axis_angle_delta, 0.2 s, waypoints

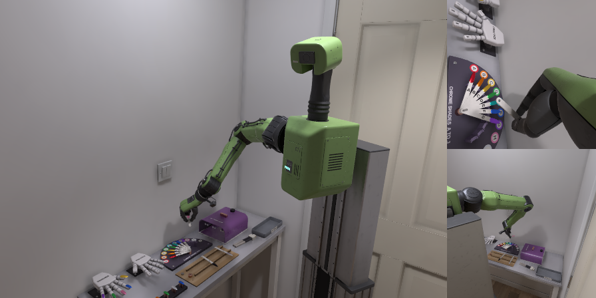R 283 -544 166, -14 -34 -93, 96 -26 -5, 1, tips 15 35 125, 16 57 126, 7 44 71, -10 40 64. Base. Camera 750 803 902, -41 -87 -26, -91 42 3

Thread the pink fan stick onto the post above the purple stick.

position: 0.0 0.0 -3.0; rotation: -0.03 -0.41 -0.91 0.4; gripper: 0.1; thumb: 0.0 0.2 -0.1; index: 0.0 -0.3 -0.2; middle: 0.0 0.0 0.1; ring: 0.0 0.0 0.0
base: 0.0 0.0 0.0
